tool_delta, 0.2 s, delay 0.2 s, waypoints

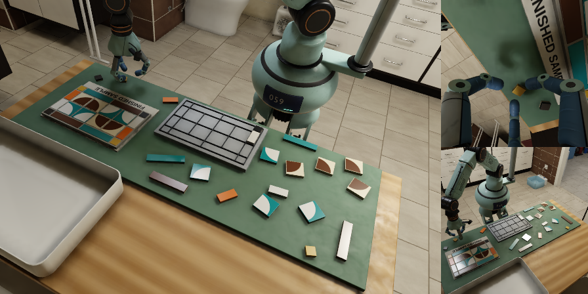R -243 619 887, 1 100 0, -99 1 -12, 40, tips 0 -28 132, 25 14 133, -24 14 132. Base. Camera 1516, 7 72 69, 100 -9 0

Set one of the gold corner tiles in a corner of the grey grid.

R482524516499500495501t500500500i500500500m500500500 B500500500
